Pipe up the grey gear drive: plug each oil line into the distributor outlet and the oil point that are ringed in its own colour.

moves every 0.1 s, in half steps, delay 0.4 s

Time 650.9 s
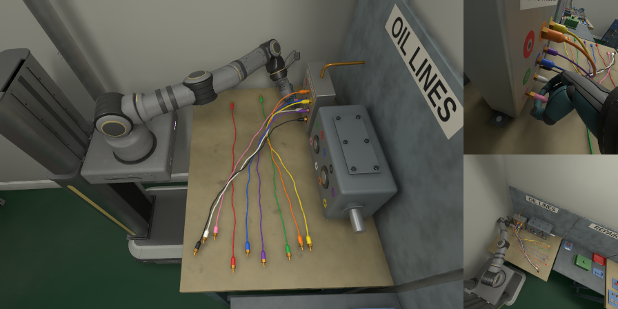C558 R546692429551586507493512401002t515528590i515548591m505538553e465640398

R520500499
R522498501
R524498501
R524500501500498498500
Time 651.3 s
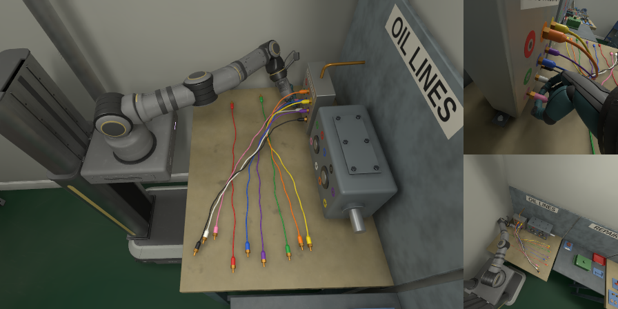C558 R547692429553584508496512401001t514529590i516548591m505538553e466639396

R522500499
hold
hold
hold
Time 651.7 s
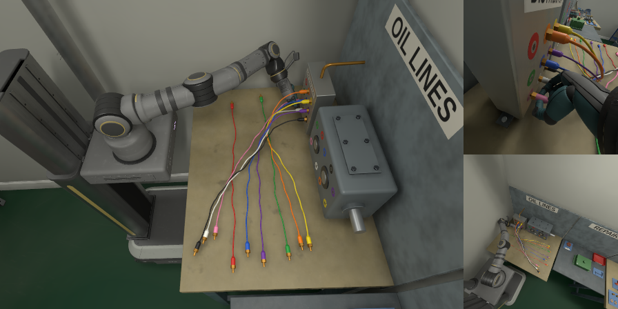C558 R549692429555583510499512401001t512530589i515549592m505538553e466640396

hold
R510498499t504512494i503486492
R506498499t501504498i501495498
R502498498t500499500i500501500
R494496499t501498500
R483486496t501498500i500501499
